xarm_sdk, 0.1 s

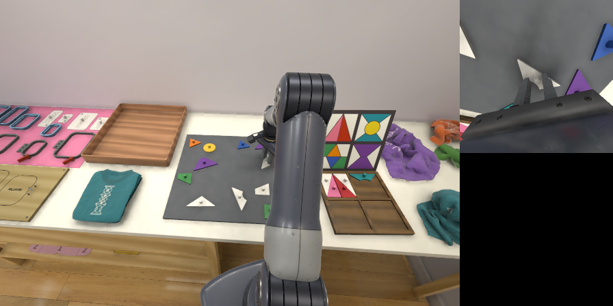R 542 -188 29, 0 -1 -100, 95 31 0, 25. Base. Camera 18 130 690, 66 -19 -73, -28 -96 0
arm.set_servo_cartesian([542.1, -187.6, 28.7, 179.9, 0.4, 108.0])
arm.set_gripper_position(192)
base.move(0.0, 0.0, 0.0)

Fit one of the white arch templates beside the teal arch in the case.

arm.set_servo_cartesian([541.8, -187.2, 28.9, 179.9, 0.4, 108.0])
arm.set_gripper_position(0)
base.move(0.0, -0.1, 0.0)
